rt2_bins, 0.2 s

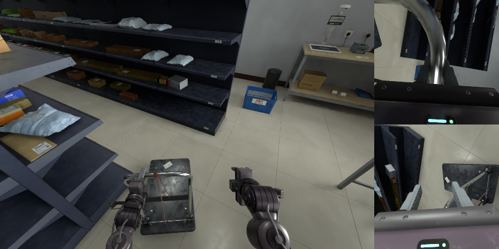R 451 -188 872, 70 0 -71, -71 0 -70, 60. L 520 200 797, 98 -1 -18, 18 0 98, 23. Base. Head 0 40. Camera 137 3 1416, 76 0 -65, 0 -100 0

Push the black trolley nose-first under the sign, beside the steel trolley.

0 128 128 128 128 128 128 116 128 128 128 128 128 128 255 141 92 138 128 128
